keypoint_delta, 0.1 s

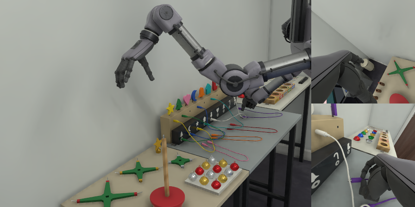R 490 775 1952, -33 92 21, 61 4 79, 0, tips 14 37 108, 21 51 109, 5 45 63, -12 42 56, -28 39 51. L -86 309 1104, 5 99 -9, 90 0 44, 96, tips 15 12 123, 26 -105 124, 5 -106 125, -16 -106 122, -40 -102 103. Base. Camera 806, -2 34 94, 100 6 0

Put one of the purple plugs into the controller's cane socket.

R486487520515505504519505500t503510495i499490493m500500500r500502499l500500500 L500500500 B500500500
